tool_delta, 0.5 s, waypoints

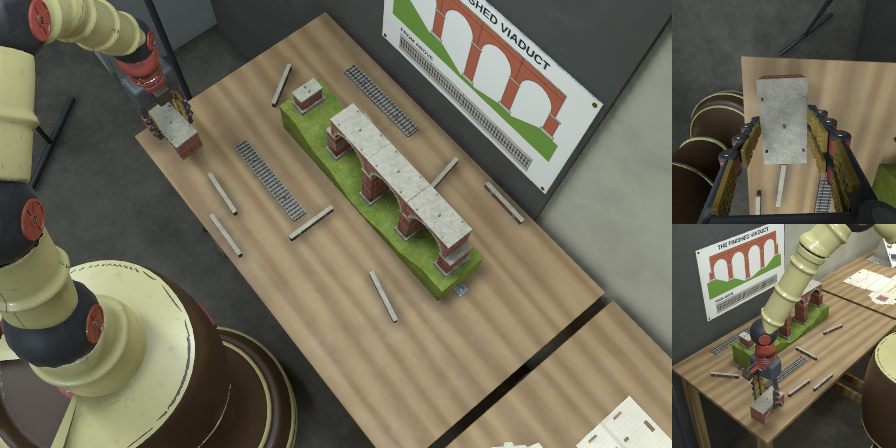R -388 1207 735, 0 100 0, 73 0 68, 57. Base. Camera 1298, -2 93 38, 100 3 0

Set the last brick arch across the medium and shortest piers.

R391620380500500505491 B500500500
